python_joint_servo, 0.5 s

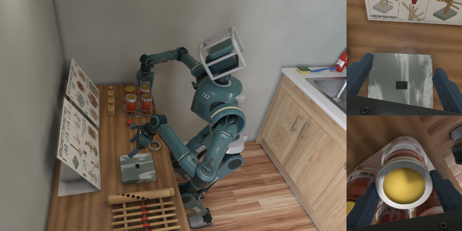R joints 78 79 -73 113 -90 95 143, 387 -381 129, 0 0 -100, -94 34 0, 71. L joints 74 57 -63 121 -118 85 52, 499 223 186, 55 -7 -83, -11 -99 1, 85. Torso joints 326. Base. Camera 535 1086 1082, -19 -76 -62, -98 16 10
right.servo_j([1.355, 1.378, -1.279, 1.971, -1.578, 1.662, 2.500])
right.gripper.move(0.071)
left.servo_j([1.287, 1.001, -1.102, 2.104, -2.053, 1.482, 0.909])
left.gripper.move(0.085)
torso.move(0.326)
base.move(0.000, 0.000, 0.000)

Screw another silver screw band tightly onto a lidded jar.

right.servo_j([1.338, 1.378, -1.266, 1.970, -1.582, 1.660, 2.896])
right.gripper.move(0.060)
left.servo_j([1.287, 1.000, -1.102, 2.103, -2.053, 1.483, 0.909])
